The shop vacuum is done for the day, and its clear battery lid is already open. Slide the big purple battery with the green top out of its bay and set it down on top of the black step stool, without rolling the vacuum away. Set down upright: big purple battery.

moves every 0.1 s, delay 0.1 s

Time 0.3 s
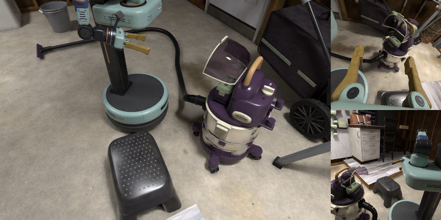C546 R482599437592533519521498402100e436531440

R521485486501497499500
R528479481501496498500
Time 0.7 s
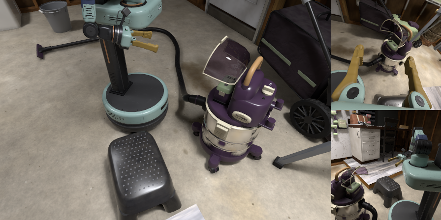C546 R493591430592531525526500404100e447527436

R540472483501497497500
R541471485502497497500
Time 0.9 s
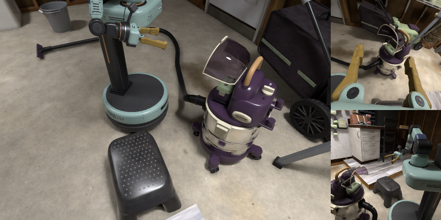C546 R499587427591530527528500404100e450525436

R541471487502497496500
R541471489501498496500
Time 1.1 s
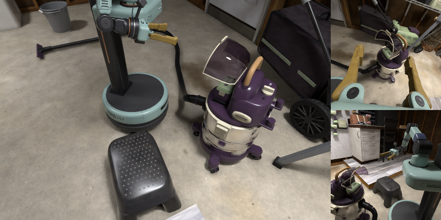C546 R510579423591528531532501405100e460522435

R542470490500498496500
R542469491501498496500
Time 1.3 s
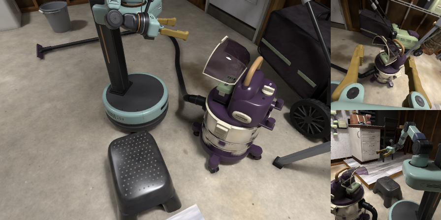C546 R516575422591527532533501406100e462521436

R541470493
R539470495501499497500
